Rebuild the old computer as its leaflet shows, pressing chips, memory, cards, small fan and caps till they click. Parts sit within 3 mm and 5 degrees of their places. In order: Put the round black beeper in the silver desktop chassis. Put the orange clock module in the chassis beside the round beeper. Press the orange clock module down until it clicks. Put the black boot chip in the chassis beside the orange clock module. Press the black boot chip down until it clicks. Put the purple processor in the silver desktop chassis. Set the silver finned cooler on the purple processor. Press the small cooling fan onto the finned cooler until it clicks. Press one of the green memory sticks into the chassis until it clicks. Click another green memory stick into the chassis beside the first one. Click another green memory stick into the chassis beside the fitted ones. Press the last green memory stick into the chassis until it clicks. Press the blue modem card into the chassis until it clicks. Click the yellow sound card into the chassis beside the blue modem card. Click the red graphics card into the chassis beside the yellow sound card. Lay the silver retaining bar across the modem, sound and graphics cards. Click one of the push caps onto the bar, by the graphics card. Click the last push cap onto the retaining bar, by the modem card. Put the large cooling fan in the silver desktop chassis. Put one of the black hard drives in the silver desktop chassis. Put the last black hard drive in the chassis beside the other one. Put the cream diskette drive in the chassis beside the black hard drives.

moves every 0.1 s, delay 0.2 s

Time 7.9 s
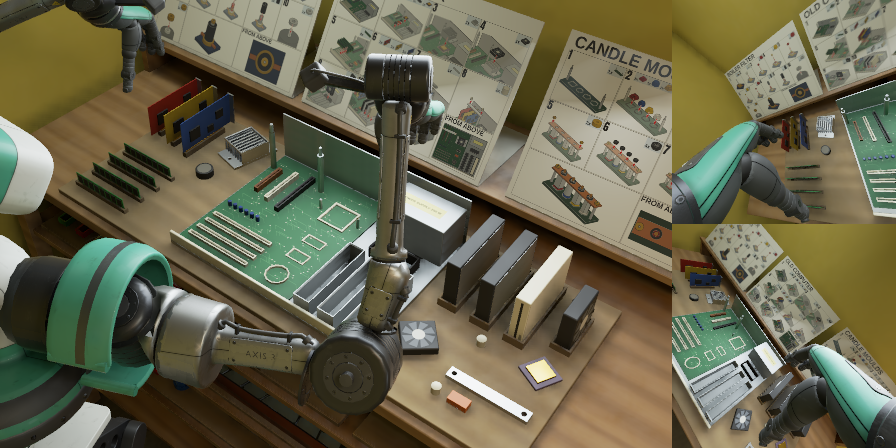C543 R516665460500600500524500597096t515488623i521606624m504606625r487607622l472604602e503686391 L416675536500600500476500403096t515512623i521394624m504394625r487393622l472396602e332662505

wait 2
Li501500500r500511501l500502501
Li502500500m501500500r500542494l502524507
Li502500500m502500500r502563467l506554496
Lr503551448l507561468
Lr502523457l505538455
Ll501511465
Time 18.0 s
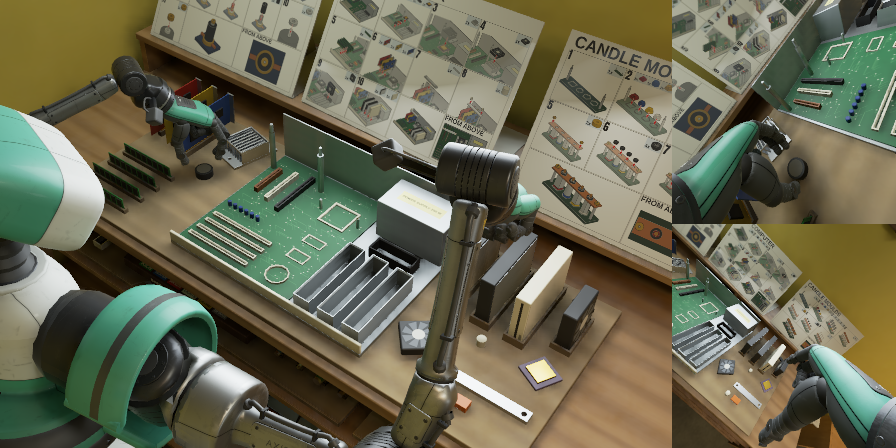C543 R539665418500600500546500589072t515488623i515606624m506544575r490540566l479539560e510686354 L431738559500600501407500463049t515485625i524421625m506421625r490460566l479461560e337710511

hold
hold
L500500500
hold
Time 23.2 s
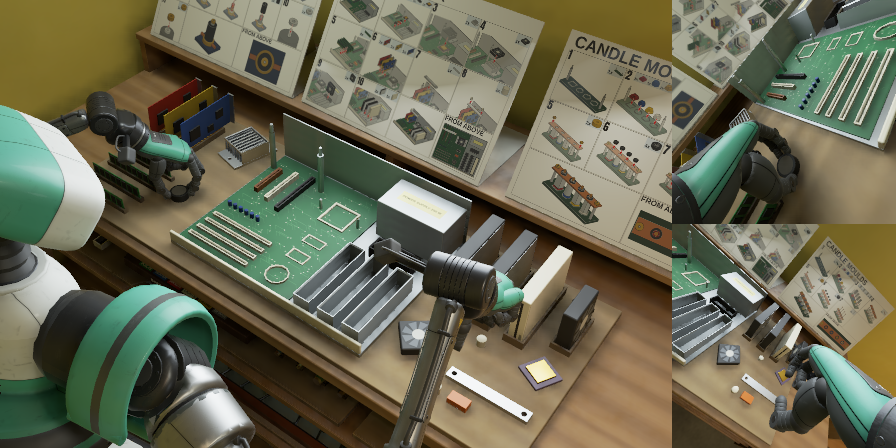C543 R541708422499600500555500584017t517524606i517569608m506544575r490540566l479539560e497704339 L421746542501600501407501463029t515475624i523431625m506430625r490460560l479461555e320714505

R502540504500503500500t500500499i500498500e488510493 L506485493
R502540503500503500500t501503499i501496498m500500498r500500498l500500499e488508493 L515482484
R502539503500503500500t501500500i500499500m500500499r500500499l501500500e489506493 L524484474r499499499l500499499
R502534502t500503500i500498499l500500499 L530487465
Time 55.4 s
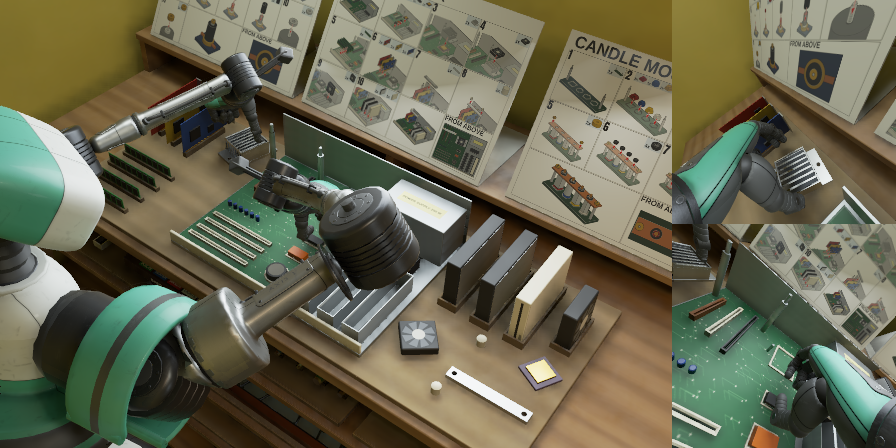C543 R489745511504600505561493579014t517526606i517568608m506544574r490542564l478539559e507662419 L451733577517598513561500421079t515500624i524406625m506406625r490460566l478461559e387699502

Rr500499501
hold
hold
R500502499
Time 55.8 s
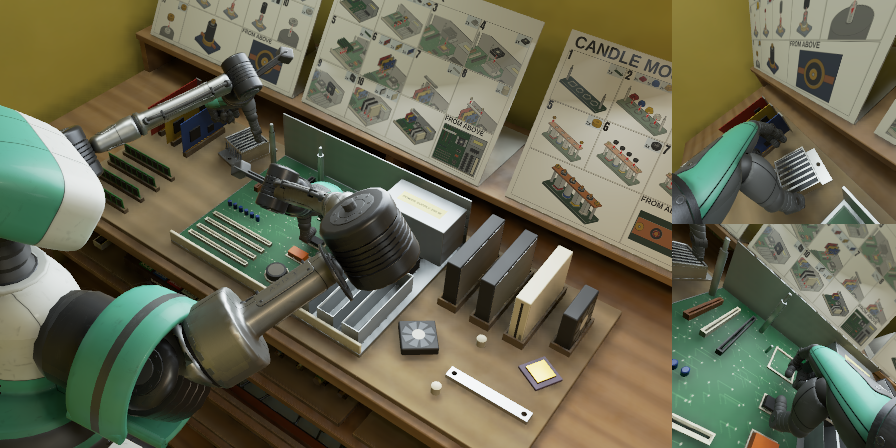C543 R490746511506600507561491579017t517525606i517569608m506544574r490541565l478539559e507662419 L451733577517598513561500421079t515500624i524406625m506406625r490460566l478461559e387699502

R500504499
R500506500
R500505500
R500506500
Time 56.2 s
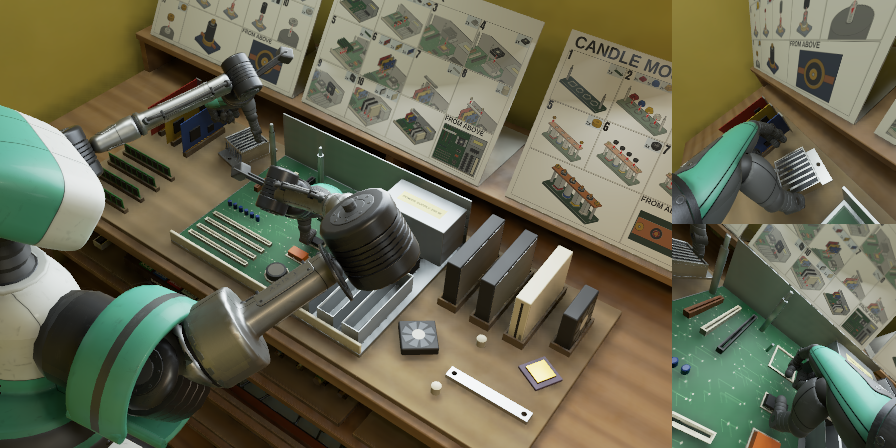C543 R490747511506600507561491579017t517525606i517569608m506544574r490540566l478539559e507663419 L451734577517598513561500421079t515500624i524406625m506406625r490460566l478461559e387699502

R500506500
R500508500
R501510500
R501511500t500499502
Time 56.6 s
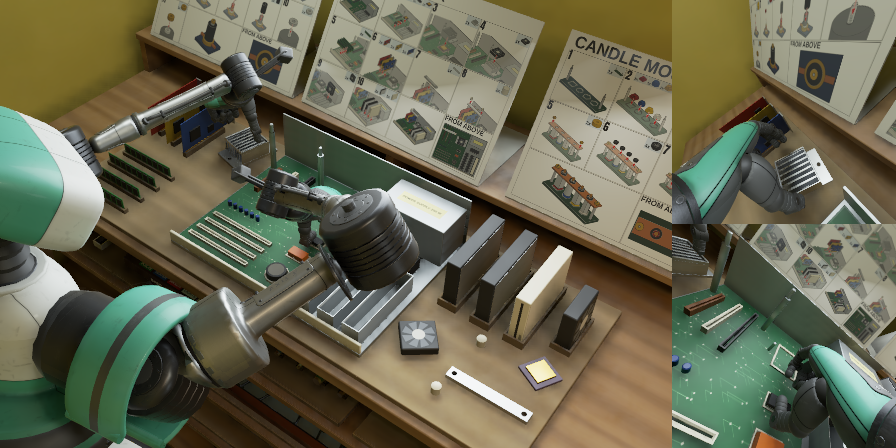C543 R489748511506600507561491579016t517525605i517569608m506544574r490540566l478539559e507663420 L450733576517598513561500421079t515500624i524406625m506406625r490460566l478461559e387699502

R502513500t501498503
R502515500
R502501501t502497504
Rt502496505
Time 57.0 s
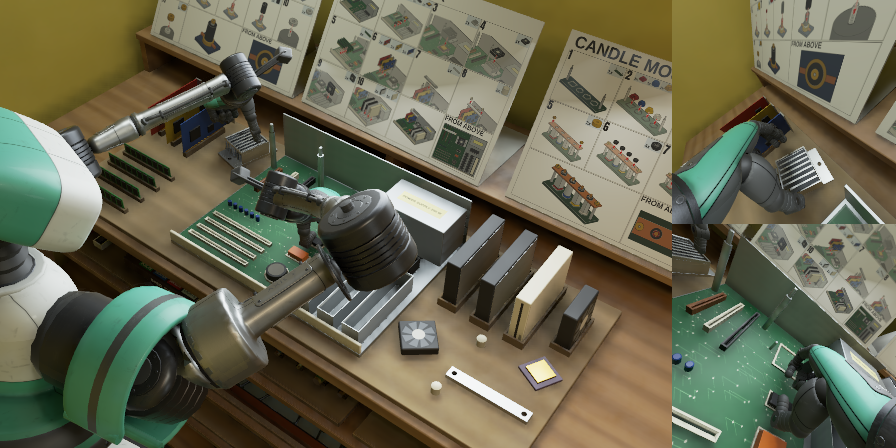C543 R489749511505600507560491579015t516526603i517569608m506544574r490540566l478539559e507664420 L450733576517598513561500421079t515500624i524406625m506406625r490460566l478461559e387699502

Rt502495505
hold
hold
hold
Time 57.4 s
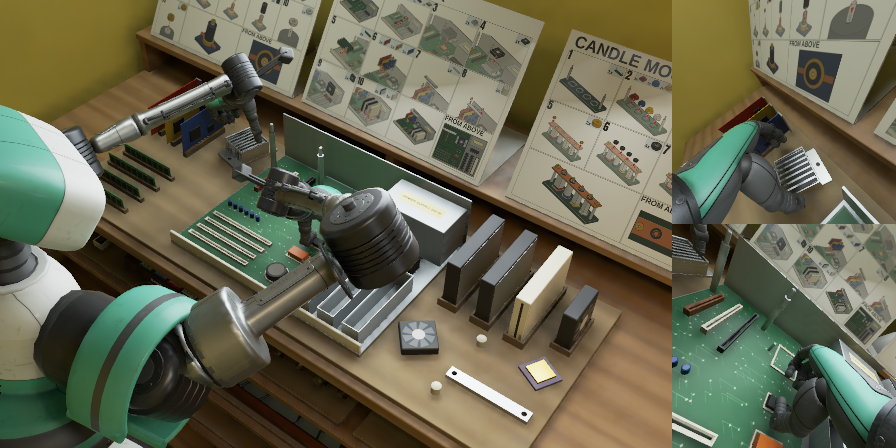C543 R490748512505600507561491579018t517524607i517569608m506544574r490540566l478539559e507663420 L451734577517598513561500421079t515500624i524406625m506406625r490460566l478461559e387699503

R502491496
R506477493500501500500
R514465487501503500500t500500499
R520463481500504500500t499502498
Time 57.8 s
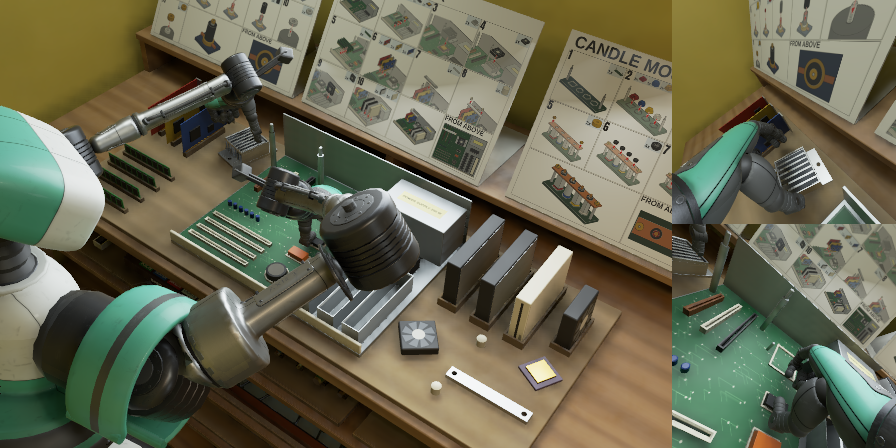C543 R490746511505600507561491579019t518522609i517569608m506544574r490540566l478539559e507663419 L451734577517598513561500421079t515500624i524406625m506406625r490460566l478461559e387699502

R527463475499504501500t499502498
R530464474499505501500
R528471476499505501500
R522480481499504500500
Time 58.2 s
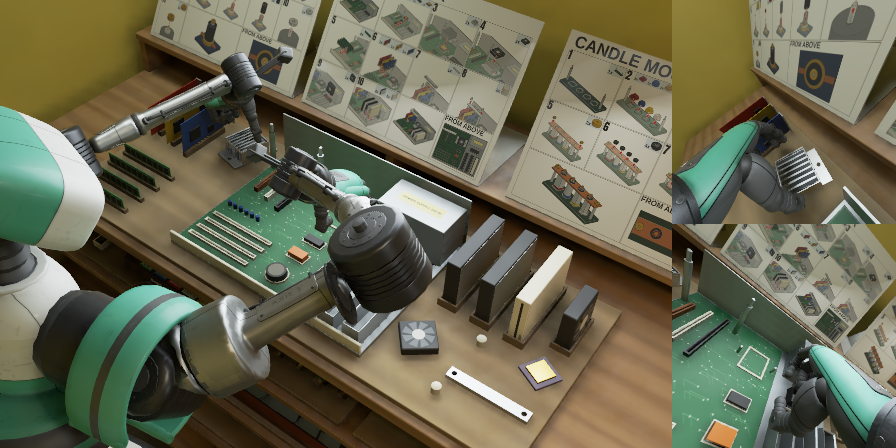C543 R499731503505600507565492576018t517524607i517569608m506544574r490540566l478539559e510658407 L451733577517598513561500421079t515500624i524406625m506406625r490460566l478461559e387699502

R513490488499502500500
hold
hold
hold
